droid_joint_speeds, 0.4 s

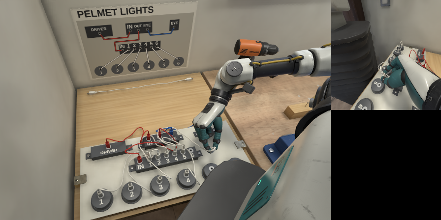R joints -25 78 130 120 -61 -33, 195 -212 133, -53 32 -78, 43 90 8, 1, tips 14 37 124, 16 59 126, 7 45 63, -10 43 56, -22 42 51. Torso joints 455. Base. Camera 112 157 677, 40 -54 -74, -78 -63 4

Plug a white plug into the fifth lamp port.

[-0.28, -0.15, -0.15, 0.08, 0.15, 0.07, 1.00, 0.000, -0.006, 0.002, 0.000, 0.003, 0.002, 0.000, -0.003, 0.006, 0.001, -0.004, 0.007, 0.001, -0.001, 0.002, 0.000, 0.000, 0.000, 0.000]
